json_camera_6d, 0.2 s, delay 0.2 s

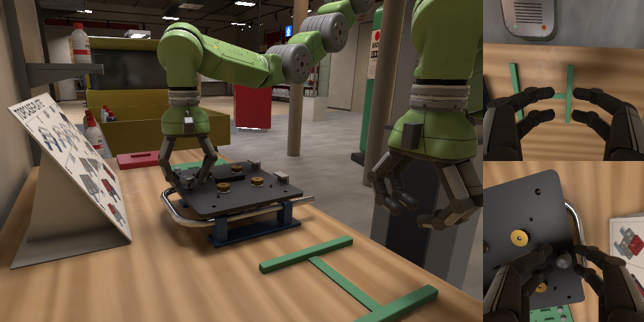R -112 34 634, 0 96 28, -96 7 -26, 32, tips 19 -24 147, 18 24 147, -18 24 147, -18 -24 147. L 239 79 414, 0 96 27, 47 24 -85, 24, tips 18 20 131, 18 -20 131, -18 -20 131, -18 20 130. Base. Camera 302, 0 -96 -28
{"right": {"position": [-0.112, 0.034, 0.634], "rotation": [0.270, 0.269, -0.925, -0.963, 0.074, -0.260], "gripper": 0.032, "thumb": [0.019, -0.024, 0.147], "index": [0.018, 0.024, 0.147], "middle": [-0.018, 0.024, 0.147], "ring": [-0.018, -0.024, 0.147]}, "left": {"position": [0.239, 0.079, 0.414], "rotation": [0.885, -0.126, 0.449, 0.466, 0.244, -0.850], "gripper": 0.024, "thumb": [0.018, 0.020, 0.131], "index": [0.018, -0.020, 0.131], "middle": [-0.018, -0.020, 0.131], "ring": [-0.018, 0.020, 0.130]}, "base": [0.000, 0.000, 0.000]}

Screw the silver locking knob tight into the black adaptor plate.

{"right": {"position": [-0.116, 0.018, 0.631], "rotation": [0.540, 0.236, -0.808, -0.842, 0.150, -0.519], "gripper": 0.032, "thumb": [0.019, -0.024, 0.147], "index": [0.018, 0.024, 0.147], "middle": [-0.018, 0.024, 0.147], "ring": [-0.018, -0.025, 0.147]}, "left": {"position": [0.239, 0.079, 0.414], "rotation": [0.885, -0.126, 0.449, 0.466, 0.243, -0.850], "gripper": 0.024, "thumb": [0.018, 0.021, 0.130], "index": [0.018, -0.020, 0.131], "middle": [-0.018, -0.021, 0.130], "ring": [-0.018, 0.021, 0.130]}, "base": [0.000, 0.000, 0.000]}
